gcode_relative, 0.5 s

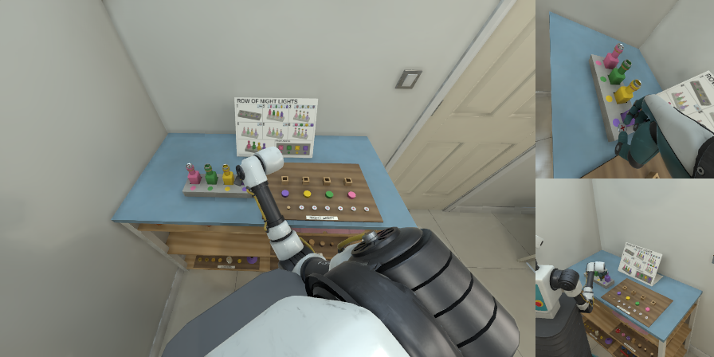R 482 -210 120, 0 0 -100, 98 21 0, 6, tips 18 32 107, 18 61 108, 6 45 65, -10 42 58, -22 41 53. Base. Head -32 49. Camera 58 -44 680, 56 -34 -76, -52 -85 0

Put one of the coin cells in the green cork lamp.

G91 G1 X96.3 Y54.1 Z34.7 A0.2 B0.1 C0.0 S0.0
